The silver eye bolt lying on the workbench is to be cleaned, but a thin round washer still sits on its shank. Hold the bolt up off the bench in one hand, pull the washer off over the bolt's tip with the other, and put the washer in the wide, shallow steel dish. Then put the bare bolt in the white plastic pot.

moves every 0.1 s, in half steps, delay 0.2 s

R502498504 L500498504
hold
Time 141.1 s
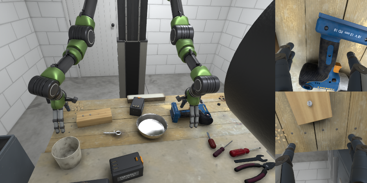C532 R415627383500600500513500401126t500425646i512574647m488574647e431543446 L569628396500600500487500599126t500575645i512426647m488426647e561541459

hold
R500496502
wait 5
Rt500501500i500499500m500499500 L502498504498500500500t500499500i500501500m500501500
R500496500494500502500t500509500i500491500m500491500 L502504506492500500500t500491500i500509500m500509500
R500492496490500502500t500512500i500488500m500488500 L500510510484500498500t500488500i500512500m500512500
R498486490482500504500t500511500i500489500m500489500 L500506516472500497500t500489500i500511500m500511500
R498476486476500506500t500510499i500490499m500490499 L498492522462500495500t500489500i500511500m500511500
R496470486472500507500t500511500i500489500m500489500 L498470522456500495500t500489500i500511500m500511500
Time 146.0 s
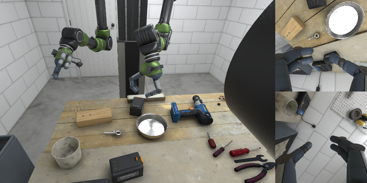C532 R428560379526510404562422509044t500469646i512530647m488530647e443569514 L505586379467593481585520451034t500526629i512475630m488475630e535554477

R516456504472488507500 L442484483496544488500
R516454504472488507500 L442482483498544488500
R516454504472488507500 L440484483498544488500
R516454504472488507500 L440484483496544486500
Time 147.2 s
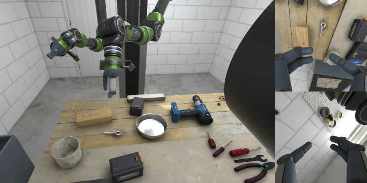C532 R436536380547469417564448556044t500469646i512530647m488530647e444569515 L473579368484599498524502403034t500526629i512475630m488475630e518537462

R506490504494498502500
hold
L502496502
hold
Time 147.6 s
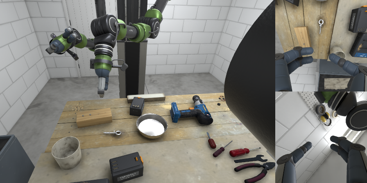C532 R437532380549464421565454561044t500469646i512530647m488530647e444569515 L469578367488599498512500401034t500526629i512475630m488475630e516533461

hold
hold
R502498504 L504498504
R504498506 L504496506
hold
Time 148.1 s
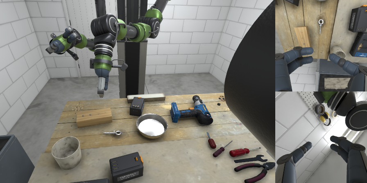C532 R437532380549463421564455562044t500469646i512530647m488530647e444569515 L469578367488599498512500401034t500526629i512475630m488475630e516533460

hold
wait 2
R502500502 L502502502
R502508502e500512498 L502510502e498508498
R504522504e500526498 L504522502e498522498
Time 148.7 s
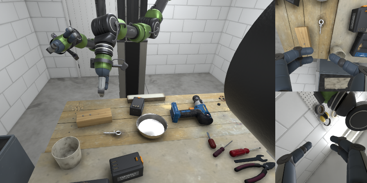C532 R438532380549463421564455562044t500469646i512530647m488530647e444569515 L469578367487599498512500401034t500526629i512475630m488475630e516534461

R504536504e500542498 L504536504e498538498
R502548504e500548498 L502548502e500546498
R502560502e500552500 L502560502e500550498
R502562502e500552500 L502562502e500550498
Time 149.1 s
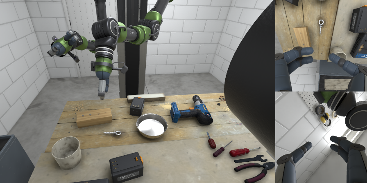C532 R438535380549463421564455562044t500469646i512530647m488530647e444572515 L469581367488599498512500401034t500526629i512475630m488475630e516537461

R502558502e500552500 L502556504e500550498
R502550504e500550498 L502550504e500548498
R502546504e500550496 L502546504e498546498
R502546504e500550496 L502546502e498546498
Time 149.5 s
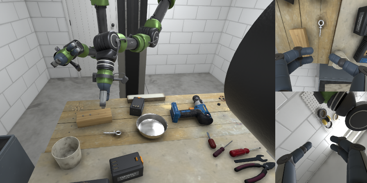C532 R438546380549463421564455562044t500469646i512530647m488530647e444581516 L469592367488599499512500401034t500526629i512475630m488475630e516546461

R502548502e498552496 L502548502e498548498
R502548502e498552496 L502548502e498548498
R502548502e498552496 L502548502e498548498
R502546504e500552496 L502546502e498548498
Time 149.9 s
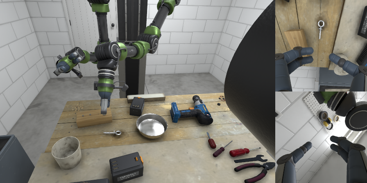C532 R438555380549463421564455562044t500469646i512530647m488530647e444590516 L469601367488599498512500401034t500526629i512475630m488475630e516555461

R502548504e500552498 L502550504e498550498
R502548504e500552498 L502548504e498548498
R502550502e500550498 L502548504e498548498
R502546502e498550496 L502546502e498546498
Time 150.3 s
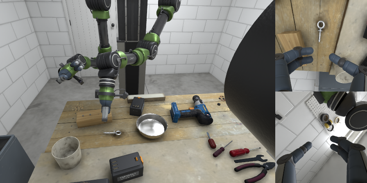C532 R438564380549463421564455562044t500469646i512530647m488530647e444599516 L469610367488599498512500401034t500526629i512475630m488475630e516564461

R502538502e498550494 L502538502e498546496
R502526502e498542494 L502526502e498538496
L502512502
hold
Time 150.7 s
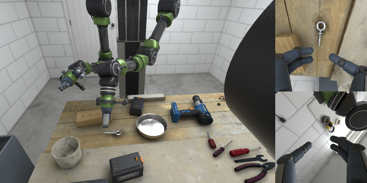C532 R438572380549463421564455562044t500469646i512530647m488530647e444608515 L469618367488599498512500401034t500526629i512475630m488475630e516573461

hold
hold
hold
L502504504
L504524508
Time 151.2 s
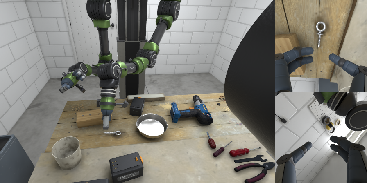C532 R438574380549463421564455562044t500469646i512530647m488530647e444611515 L469620367487599498512500401034t500526629i512475630m488475630e516576461

L506546512500502498500
L508564512500504498500
L506566510
L504546508
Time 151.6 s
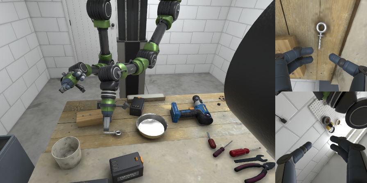C532 R438574380549463421564455562044t500469646i512530647m488530647e444611515 L469624368488599499511500401034t500526629i512475630m488475630e516577462

hold
L502506504
L502500502
hold
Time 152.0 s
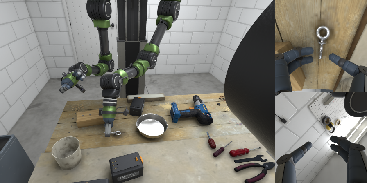C532 R438574380549463421564455562044t500469646i512530647m488530647e444611515 L470633369488599499510500400034t500526629i512475630m488475630e517579463

L502500502t500496500i500504500m500504500
L500510502500502500500t500495500
L498520502t500495500i500504500m500504500
L498524502t500495500i500504500m500504500
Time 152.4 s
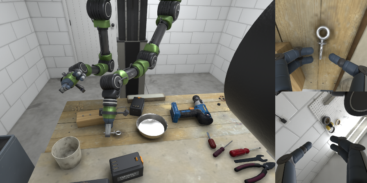C532 R438574380549463421564455562044t500469646i512530647m488530647e444611515 L470633369488599499510500400031t500525629i512477630m488477630e517579463

L498522502t500495500i500504500m500504500
Lt500495500i500504500m500504500
Lt500495500i500504500m500504500
Lt500495500i500504500m500504500
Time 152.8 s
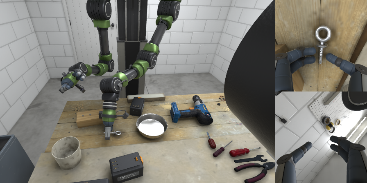C532 R438574380549463421564455562044t500469646i512530647m488530647e444611515 L469637369489599499509500400020t500518629i512481630m488481630e517579463

Lt500495500i500504500m500504500
Lt500495500i500504500m500504500
Lt500495500i500504500m500504500
Lt500495500i500504500m500504500
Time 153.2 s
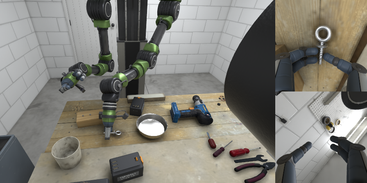C532 R438574380549463421564455562044t500469646i512530647m488530647e444611515 L469638369489599499509500400010t500513629i512486630m488486630e517578462

Lt500500499i500504500m500500501
Lt500499499i500501500m500501500
Lt500496497i500502499m500503498
Lt500493496i500503498m500504497
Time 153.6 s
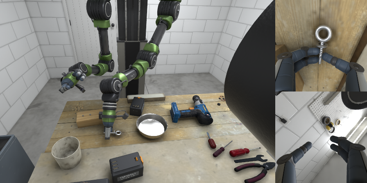C532 R438574380549463421564455562044t500469646i512530647m488530647e444611515 L469638369489599499509500400005t500510630i512489631m488487631e517578462

hold
Li500504498m500504498
hold
L502490502
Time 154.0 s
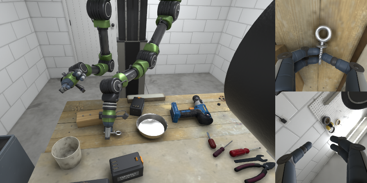C532 R438574380549463421564455562044t500469646i512530647m488530647e444611515 L469638369489599499509500400003t500509629i512489630m488488630e517578462

L502478502500498502500
L502458502502494506500
L504440502504486512500
L504432502506478518500
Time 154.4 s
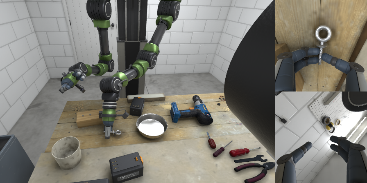C532 R438574380549463421564455562044t500469646i512530647m488530647e444611515 L469636369488599499510500400003t500509629i512489630m488488630e517578463

L506432502508470524500
L504436502509468528500
L504438502509466530500
L502440502509466530500
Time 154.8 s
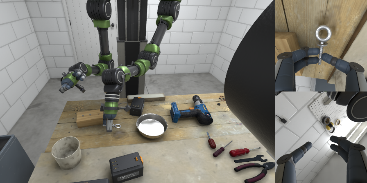C532 R438574380549463421564455562044t500469646i512530647m488530647e444611515 L469624369477597500523505403003t500509629i512489630m488488630e518579462

L500442500509466530500
L498442500509466532500
L494442498509466532500
L492444498509466530500
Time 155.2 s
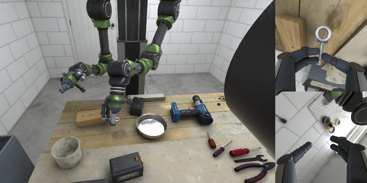C532 R438574380549463421564455562044t500469646i512530647m488530647e444611515 L469614369459591498541517410003t500509629i512489630m488488630e521580462

L492444498509466530500
L490446498509466530500
L488446496509466530500i500505497
L484446496509466530500
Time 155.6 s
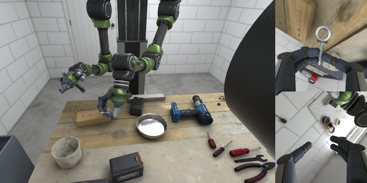C532 R438574380549463421564455562044t500469646i512530647m488530647e444611515 L467604368443582493554530422003t500509629i512489630m488488630e523580461

L482448494509466530500
L480448496509466532500
L478450494507466532500
L478450494507466532500
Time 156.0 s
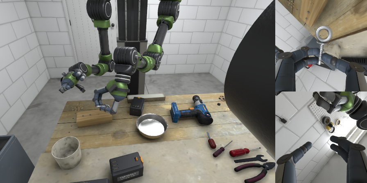C532 R438574380549463421564455562044t500469646i512530647m488530647e444611515 L463595366432571484562545436003t500509629i512489630m488488630e523579460

L476452494509468530500
L476452494509468530500
L474450493509468530500
L474450493509466532500
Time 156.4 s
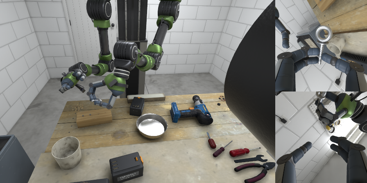C532 R438574380549463421564455562044t500469646i512530647m488530647e444611515 L459586364424558472564560452003t500509629i512489630m488488630e523579460

L476450494509466532500
L476452494509466532500
L476452494509466532500
L474452493509466530500
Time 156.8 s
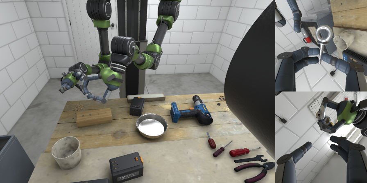C532 R438574380549463421564455562044t500469646i512530647m488530647e444611515 L454578362421545459559574469003t500509629i512489630m488488630e521579460

L474452493507468530500
L480458496507474526500
L486468498506480520500
hold
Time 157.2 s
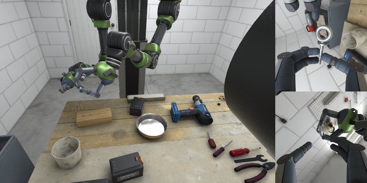C532 R438574380549463421564455562044t500469646i512530647m488530647e444611515 L449570360423533445549586484003t500509629i512489630m488488630e519578461

L498490502
L502496502500498502500
hold
hold
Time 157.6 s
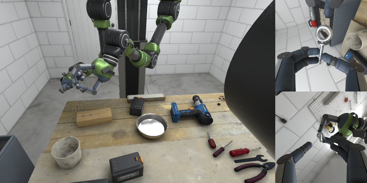C532 R438574380549463421564455562044t500469646i512530647m488530647e444611515 L448566360425530441544589489003t500509629i512489630m488488630e517577461

R510492490t500504500i500495500m500495500
R520486476498502502500t500505500 Lt500495498
R527482465496502504500t500505500i500495500m500495500
R529480463t500505500i500495500m500495500
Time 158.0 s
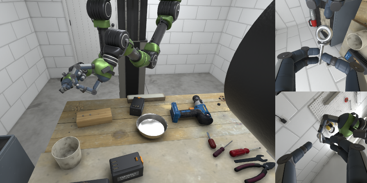C532 R438574379549463421564455562041t500470646i512528647m488528647e444611515 L448566360425529440544589489003t500509629i512489630m488488630e517577461

R523482470t500505500i500495500m500495500
R516486480t500505500i500495500m500495500
R508492490t500505500i500495500m500495500
R506494498498500500500t500505500i500495500m500495500
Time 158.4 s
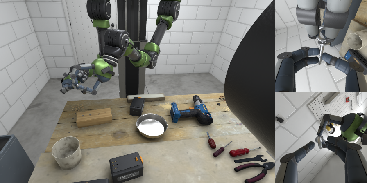C532 R443571373549463422566457562029t500476645i512523647m488523647e442611509 L448567359425529440544589489003t500509630i512489630m488488630e517577461

Rt500505500i500495500m500495500
Rt500505500i500495500m500495500
Rt500505500i500495500m500495500
Rt500505500i500495500m500495500
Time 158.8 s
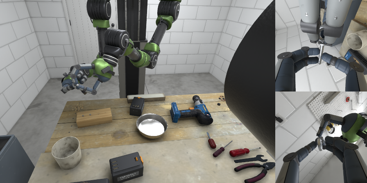C532 R443570372549462422566457562018t500482645i512517647m488517647e442611507 L448566360425529440544589489003t500509630i512489630m488488630e517577461

Rt500505500i500494500m500494500
Rt500505500i500494500m500494500
Rt500505500i500494500m500494500
Rt500505500i500494500m500494500
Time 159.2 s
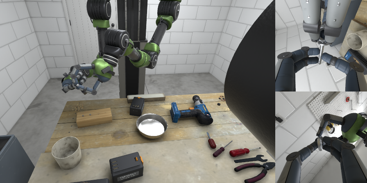C532 R443570372549462422566457562006t500488645i512511647m488511647e442611507 L448567359425529440544589489003t500509630i512489630m488488630e517577461

Rt500505498i500496498m500496498
R502498502t500514493i500490495m500489494
Rt500522487i500484491m500482490
Rt500522486i500482490m500480489 Lt500496498i500503499
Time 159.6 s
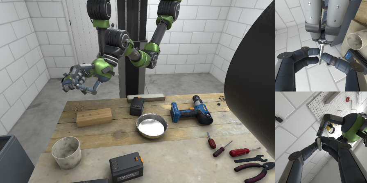C532 R443570372549462422566457562000t500491646i512507647m488508647e442611507 L448566359425529440544589489003t500509630i512489630m488488630e517577461

Rt500522487i500481490m500479489 Lt500499499i500501499m500501499
Lt500501500i500499500m500499500
Rm500480490 Lt500502500i500498500m500498500
Lt500503500i500497500m500497500
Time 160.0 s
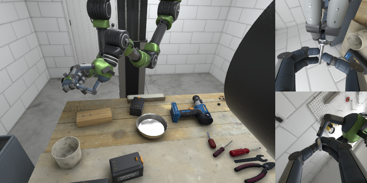C532 R443570372549462422566457562000t500493644i512506646m488507646e442611507 L448566360425529440544589489004t500510630i512489630m488488630e517577461

Lt500505500i500496500m500496500
Lt500514500i500488500m500488500
Lt500518500i500484501m500485501
Li500487501m500488501
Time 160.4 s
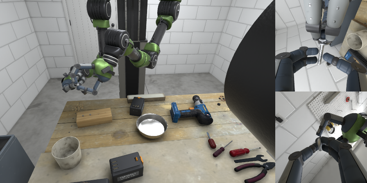C532 R443570372549462422566457562000t500493644i512506646m488507646e442611507 L448566360425529440544589489012t500514630i512485630m488484630e517577461

Lm500494500
Lm500498500
Li500499500
L502498504500502500500
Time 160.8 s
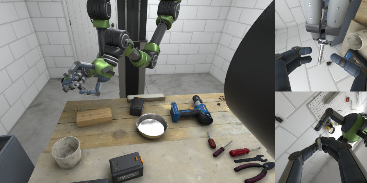C532 R443570372549462422566457562000t500493644i512506646m488507646e442611507 L448566360425529440544589489042t500530630i512471631m488472631e517577461

R500496502500494500500 L504494504500508498500
R500492500500484500500 L508490504502518496500
R500488496500472498500 L512486506502530494500
R500484494502464498500 L514484508504538492500
R500482494500460496500 L516482508506542492500
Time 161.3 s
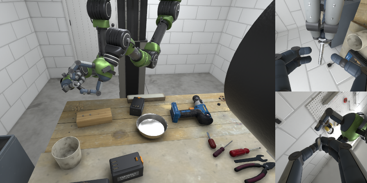C532 R443570371553462425562457566000t500493644i512506646m488507646e442611506 L448566360422531446544589487042t500531630i512471631m488472631e518576460

R500480496500458496500 L514480510508546492500
R500480498500456496500 L514480512508546492500
R500480498500456498500 L512480514508546492500
R500480496500456498500 L510482514510546494500
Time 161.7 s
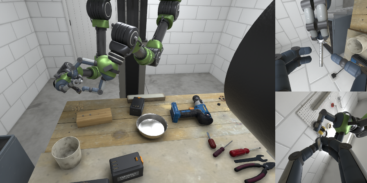C532 R443567370569461439544455578000t500493644i512506646m488507646e438610497 L450563362412537468544587479042t500531630i512471631m488472631e521570454

R502480496500456498500 L508482514510546494500
R500480494500458496500 L506482514510544494500
R502482496500458496500 L504482514510544494500
R500484496500464496500 L502484514510538496500
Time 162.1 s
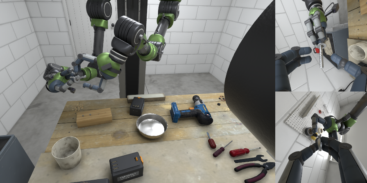C532 R444564370582460459520454587000t500493644i512506646m488507646e433608485 L451561364409541496541587472042t500531630i512471631m488472631e522560446

R500484498500470498500 L502486512510532498500
R502490500500482500500
hold
L504496506500502500500
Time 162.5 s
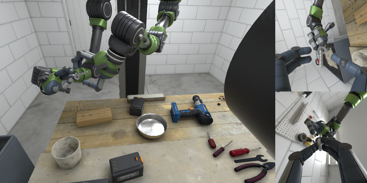C532 R443562369588458477501454589000t500493644i512506646m488507646e427603474 L451558366411543519536588469042t500531630i512471631m488471631e522546440

hold
Rt500521488i500480489
hold
hold
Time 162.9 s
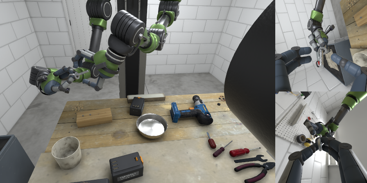C532 R444562369588458479499454589000t500493644i512506646m488507646e427602473 L451558367412542521535588469042t500531630i512471631m488471631e522543439

L494504504502500508500t500495500i500505500m500505500
L488510506504500516500
L484516508504500522500t500495500i500505500m500505500
L484514508504500522500t500495500i500505500m500505500
L490510506t500495500i500505500m500505500
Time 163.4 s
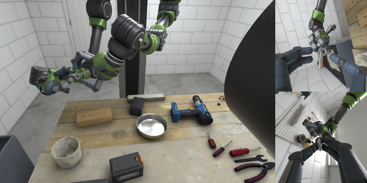C532 R443562369588458479499454589000t500493644i512506646m488507646e427602473 L449559367410537521530590470034t500527630i512475631m488475631e522544440

L496504506502500508500t500495500i500505500m500505500
Lt500495500i500505500m500505500
Lt500495500i500505500m500505500
Lt500495500i500505500m500505500
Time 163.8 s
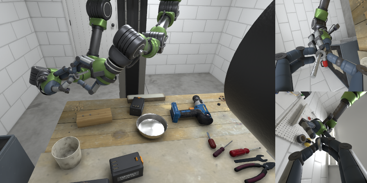C532 R444562369588458479499454589000t500493644i512506646m488507646e427602473 L447561367407529522522593471024t500521630i512480631m488480631e523547440

Lt500495500i500505500m500505500
Lt500499500i500502500m500505500
Li500500499m500505500
Li500500499m500505500
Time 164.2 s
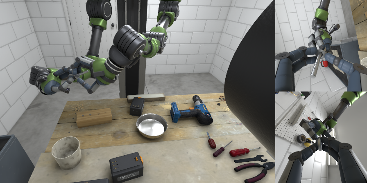C532 R443562369588458479499454589000t500493644i512506646m488507646e427602473 L447561367407529522522593471014t500516630i512484631m488486631e523547440

Lt500500499m500506499
Lm500506499
Lm500506499
Lm500506499
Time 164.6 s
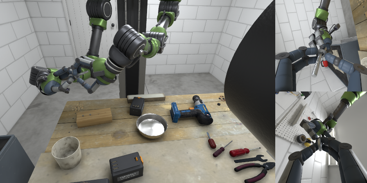C532 R443562369588458479499454589000t500493644i512506646m488507646e427602473 L447560367407529522522593471013t500517630i512484631m488489631e523547440

Lt500498499i500501499m500502498
Lt500497499i500503499m500502498
Rt500520489m500480489
Lt500497499m500503498
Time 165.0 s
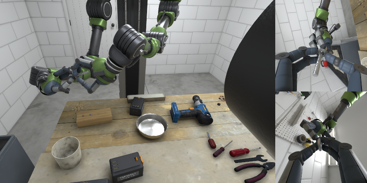C532 R443562369588458479499454589000t500493644i512506646m488507646e427602473 L447560367407529522522593471011t500516629i512484630m488491631e523547440

hold
hold
L508496502496500492500i500503499
L514490500494498482500
